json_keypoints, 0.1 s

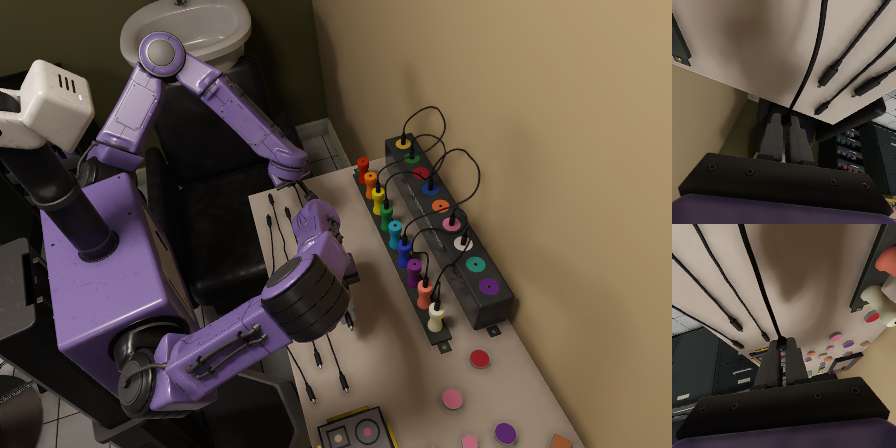R 404 -176 103, -4 -55 -83, 97 -22 10, 11. L 464 269 82, 12 55 -82, -99 3 -13, 11. Base. Camera 240 -655 1006, 22 60 -77, 89 -45 -10
{"right": {"points": [408.6, -109.4, 203.3, 389.2, -172.5, 101.8, 419.5, -179.2, 105.0]}, "left": {"points": [448.9, 202.4, 181.1, 448.4, 269.1, 80.1, 479.3, 268.1, 84.1]}, "base": [0.0, 0.0, 0.000]}

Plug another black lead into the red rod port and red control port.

{"right": {"points": [446.0, -95.1, 266.6, 442.8, -133.7, 152.6, 460.9, -141.3, 156.4]}, "left": {"points": [466.4, 220.7, 239.8, 475.7, 260.9, 126.7, 495.1, 264.7, 131.5]}}
